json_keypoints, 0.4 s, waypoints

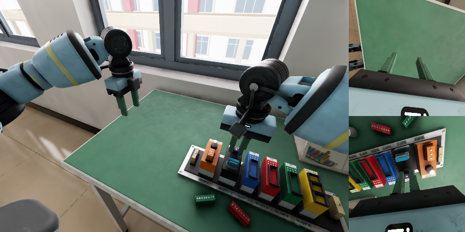R 547 -4 109, 1 1 -100, 2 100 1, 13. L 549 359 148, 1 0 -100, 100 -1 1, 53. Base. Camera 218 36 437, 73 34 -60, 42 -91 0
{"right": {"points": [545.6, -4.9, 229.0, 546.6, -20.0, 108.8, 547.2, 12.8, 109.2]}, "left": {"points": [548.0, 358.6, 267.7, 585.3, 358.4, 147.9, 512.4, 359.0, 147.5]}, "base": [0.0, 0.0, 0.000]}

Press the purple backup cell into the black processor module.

{"right": {"points": [546.7, -4.5, 223.7, 546.8, -13.6, 103.6, 547.2, 6.4, 103.8]}, "left": {"points": [549.2, 358.6, 267.4, 586.2, 358.4, 147.6, 513.4, 359.0, 147.2]}, "base": [0.0, 0.1, 0.000]}
